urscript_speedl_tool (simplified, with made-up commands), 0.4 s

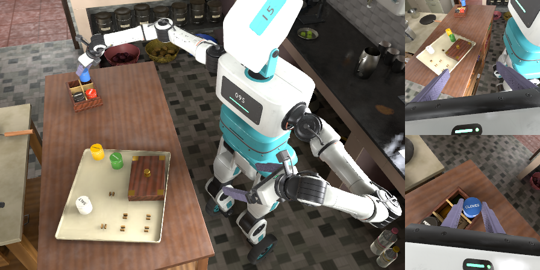R -569 1042 1381, -52 80 29, 48 0 88, 49. L 150 827 585, -49 65 58, 77 0 64, 128. Base. Camera 1164, 2 74 68, 100 -3 0

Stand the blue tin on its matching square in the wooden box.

right: speedl(in_tool([-0.048, 0.000, 0.067, 0.00, 0.00, 0.00]), a=5)
right: rq_move(168)
left: speedl(in_tool([0.000, 0.000, 0.000, 0.00, 0.00, 0.00]), a=5)
left: rq_move(0)
set_base([0.000, 0.000, 0.000])
